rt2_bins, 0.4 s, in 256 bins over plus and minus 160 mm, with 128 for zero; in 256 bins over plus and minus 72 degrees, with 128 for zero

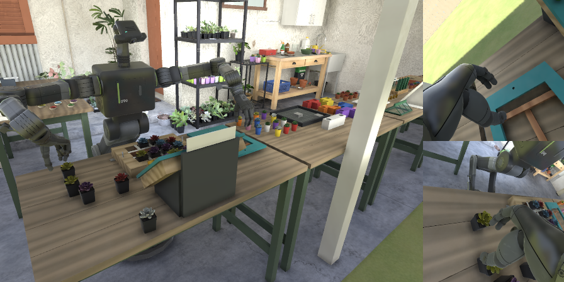R 417 -435 118, -1 1 -100, -74 67 1, 57, tips 15 11 125, 24 83 126, 6 83 126, -10 40 66, -22 39 59. L 556 374 161, 0 0 -100, -100 0 0, 57, tips 15 -11 124, 23 -83 125, 6 -82 125, -10 -40 66, -21 -39 60. Base. Camera 1464 -526 627, -72 56 -41, 61 80 3

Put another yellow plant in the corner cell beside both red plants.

0 122 132 132 127 127 128 102 128 128 128 128 128 128 128 128 128 128 128 128 128 128 128 121 132 130 127 127 128 104 128 128 128 128 128 128 128 128 128 128 128 128 128 128 128 82 156 128
